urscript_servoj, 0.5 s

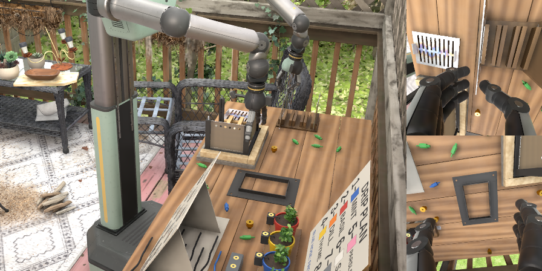R joints 90 12 -109 58 -73 10 35, 646 -122 251, -1 1 -100, -21 98 1, 126, tips 0 -74 145, 23 73 147, 0 73 147, -23 73 146. L joints 91 45 -125 68 -65 19 -50, 538 424 188, -17 -5 -98, 95 25 -18, 15, tips 0 18 145, 23 -16 147, 0 -16 146, -23 -16 146. Torso joints 936. Base. Camera 1361 -1646 1113, -46 75 -47, 85 53 2
servoj([1.5651, 0.2160, -1.9093, 1.0077, -1.2750, 0.1809, 0.6027]) # right
rq_move(0) # right
set_thumb([0.000, -0.074, 0.145]) # right
set_index([0.023, 0.073, 0.147]) # right
set_middle([0.000, 0.073, 0.147]) # right
set_ring([-0.023, 0.073, 0.146]) # right
servoj([1.5844, 0.7889, -2.1859, 1.1931, -1.1324, 0.3385, -0.8785]) # left
rq_move(224) # left
set_thumb([0.000, 0.018, 0.145]) # left
set_index([0.023, -0.016, 0.147]) # left
set_middle([0.000, -0.016, 0.146]) # left
set_ring([-0.023, -0.016, 0.146]) # left
set_torso([0.936])
set_base([0.000, 0.000, 0.0000])

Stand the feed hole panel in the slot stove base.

servoj([1.5604, 0.2151, -1.9120, 1.0019, -1.2708, 0.1814, 0.5989]) # right
servoj([1.5386, 0.8893, -2.1859, 1.0766, -1.1371, 0.3604, -1.0808]) # left
set_torso([0.938])
set_base([0.000, 0.000, -0.0004])
